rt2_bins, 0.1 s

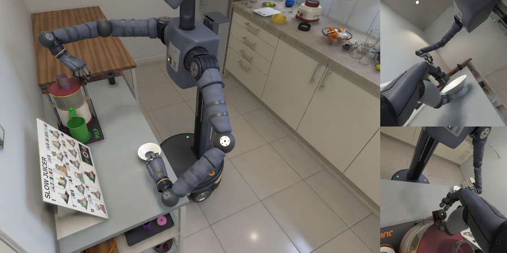R 560 -146 1014, 0 0 -100, -79 61 0, 33, tips 14 23 124, 23 72 125, 7 70 125, -10 41 62, -21 39 58. L 364 341 802, 0 -81 -59, 0 59 -81, 30, tips 15 -24 124, 23 -69 126, 6 -69 125, -10 -40 66, -21 -39 60. Base. Camera 560 1032 1718, -34 -63 -69, -90 44 4

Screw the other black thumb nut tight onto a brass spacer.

0 128 128 128 128 128 128 171 129 128 129 128 127 128 128 128 128 128 128 129 128 128 129 128 128 128 128 128 128 176 128 128 128 128 128 128 128 128 128 128 128 128 128 128 128 128 128 128
